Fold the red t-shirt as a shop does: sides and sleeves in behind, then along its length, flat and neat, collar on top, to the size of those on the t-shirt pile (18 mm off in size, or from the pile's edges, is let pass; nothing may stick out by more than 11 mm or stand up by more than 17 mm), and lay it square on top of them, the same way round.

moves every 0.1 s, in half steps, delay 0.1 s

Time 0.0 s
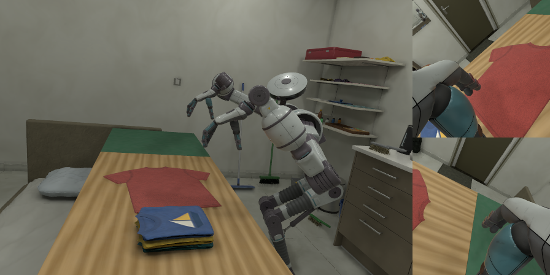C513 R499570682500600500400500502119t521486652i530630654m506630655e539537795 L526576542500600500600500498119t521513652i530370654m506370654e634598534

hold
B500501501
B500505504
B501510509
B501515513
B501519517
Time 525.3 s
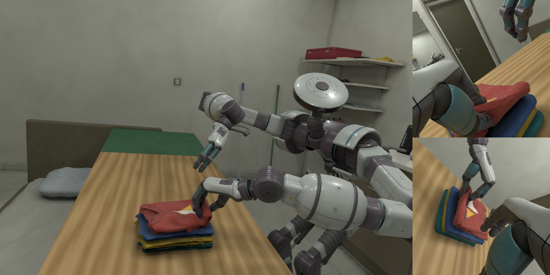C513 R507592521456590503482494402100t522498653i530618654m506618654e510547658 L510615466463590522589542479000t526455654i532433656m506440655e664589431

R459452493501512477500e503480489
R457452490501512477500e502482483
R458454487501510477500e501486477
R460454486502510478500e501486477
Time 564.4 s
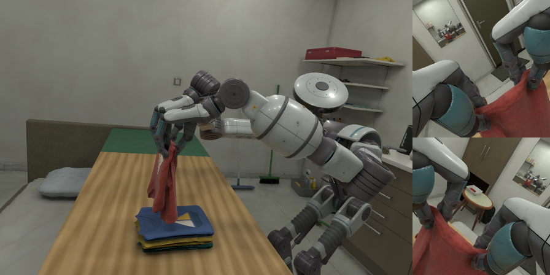C513 R472563479487597481416479450002t521540654i530563655m503563656e513571604 L481562451479597509598521503002t522457654i531435656m505435654e620564444

R499478503 L499476503
R499482503 L498480501
R498484501 L500486500
R498490501 L500492500
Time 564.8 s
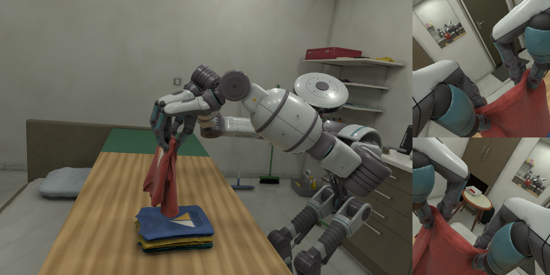C513 R472558479487597481416479450002t521540654i530563655m503563656e514568603 L480558452479597509598521503002t522457654i531435656m505435654e619561445

R500496500
hold
hold
hold
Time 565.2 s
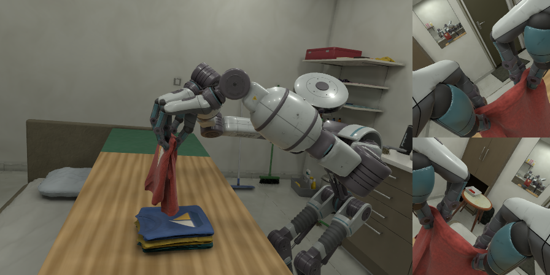C513 R472557479487597481416479450002t521540654i530563655m503563656e514568603 L480557452479597508598521503002t522457654i531435656m505435654e619560445

hold
hold
hold
hold
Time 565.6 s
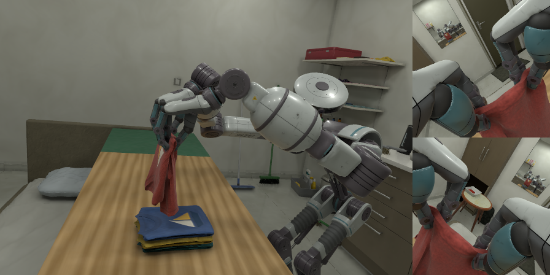C513 R472557479487597481416479450002t521540654i530563655m503563656e514568603 L480557452479597508598521503002t522457654i531435656m505435654e619560445

hold
hold
hold
hold
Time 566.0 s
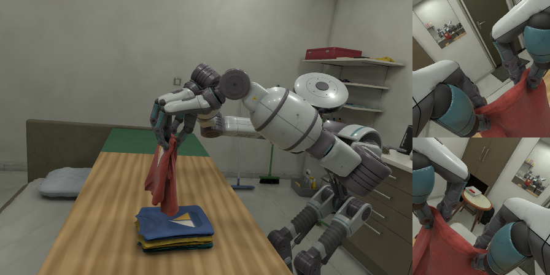C513 R472557479487597481416479450002t521540654i530563655m503563656e514568603 L480557452479597508598521503002t522457654i531435656m505435654e619561445

hold
hold
hold
hold
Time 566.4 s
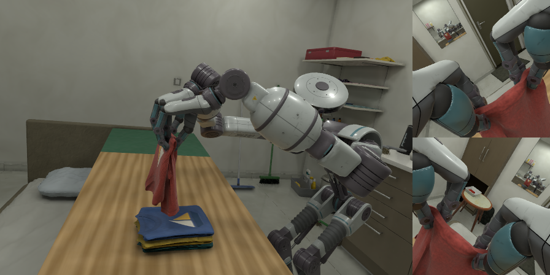C513 R472557479487597481416479450002t521540654i530563655m503563656e514568603 L480557452479597508598521503002t522457654i531435656m505435654e619561445

hold
hold
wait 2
B495498493
B486495478
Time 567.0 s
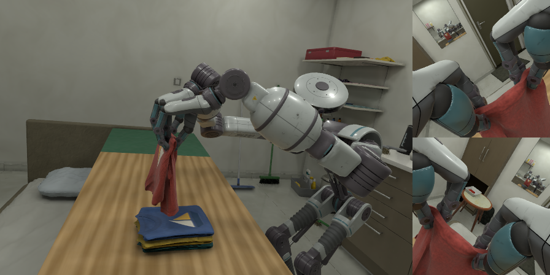C513 R472557479487597481416479450002t521540654i530563655m503563656e514568603 L480557452479597508598521503002t522457654i531435656m505435654e619560445

B474491459
L502490512499500498500 B464487443
B458485435
B457485433
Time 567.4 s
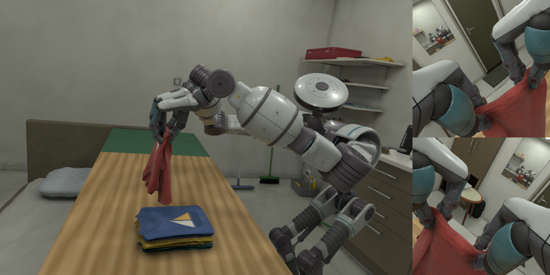C513 R467558506485598484411480459002t521540654i530563655m503563656e520567625 L472558478481597512598520493002t522457654i531435656m505435654e609561459

B460487439
R502502492502500499500 B467489450
B478493467
B491497485
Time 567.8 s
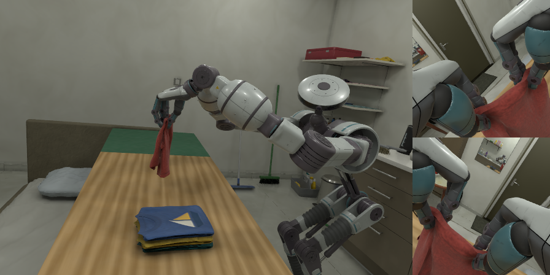C513 R465557558483597485405479475002t520540654i531563655m503563656e538568665 L465557530483598514595520476002t522457654i531435656m505435654e596560485

hold
hold
R495504496502502499500
hold
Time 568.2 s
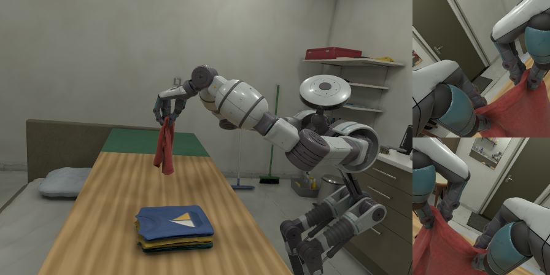C513 R465558564483598486405480477002t520540654i531563655m503563656e541568670 L464558535484598514595520474002t522457654i531435656m505435654e594560489

hold
hold
hold
hold
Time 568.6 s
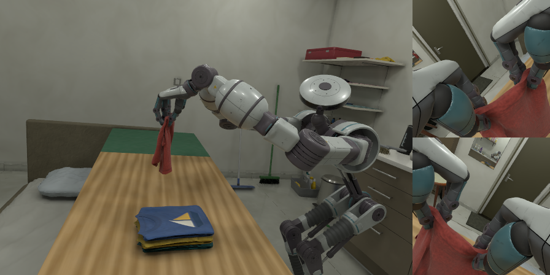C513 R465557565482597486405480478002t520540654i531563655m503563656e541567669 L465557536483598514594520474002t522457654i531435656m505435654e594560489

hold
hold
hold
R500500500 L500500500
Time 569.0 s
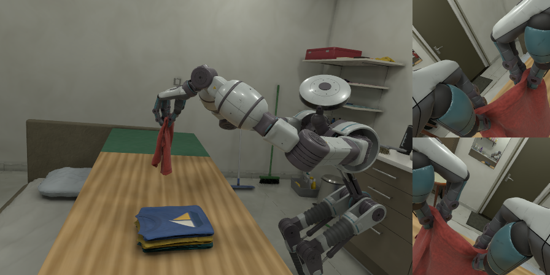C513 R465557564483598486405480478002t520540654i531563655m503563656e541567669 L465557536484598514594520474002t522457654i531435656m505435654e594560489

hold
hold
hold
hold
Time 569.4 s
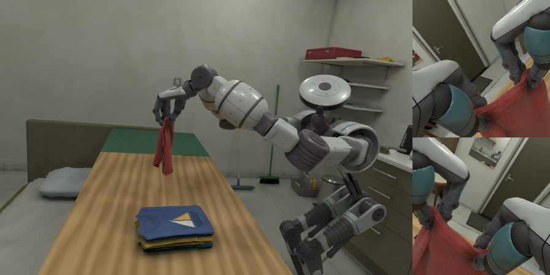C513 R465557564483598486404480478002t520540654i531563655m503563656e541567669 L465557536484598514594520474002t522457654i531435656m505435654e594560489

hold
hold
hold
hold
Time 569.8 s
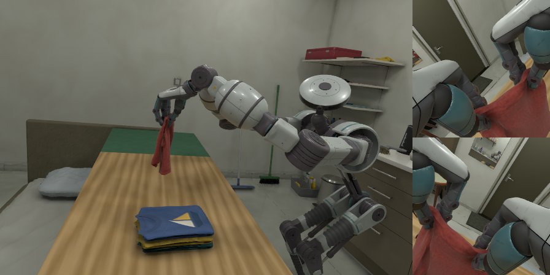C513 R465557564483598486404480478002t520540654i531563655m503563656e541567669 L465557536483598514594520474002t522457654i531435656m505435654e594560489

hold
hold
hold
hold
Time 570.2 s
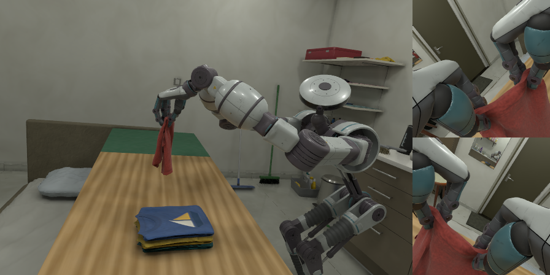C513 R465557564483598486405480478002t520540654i531563655m503563656e541567669 L465557536483598514594520474002t522457654i531435656m505435654e594560489

hold
hold
hold
hold
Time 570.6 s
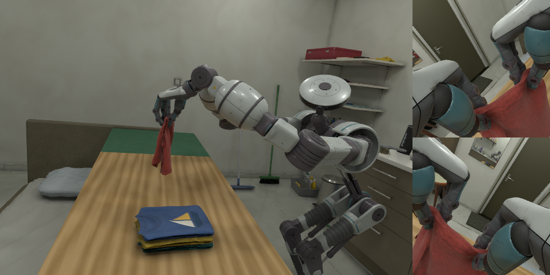C513 R465557564483598486405480478002t520540654i531563655m503563656e541567669 L465557536483598514594520474002t522457654i531435656m505435654e594560489

hold
R506500506 L506500503500498500500
R510500510500498500500 L512502509
R515502514500496500500 L519504512497498499500
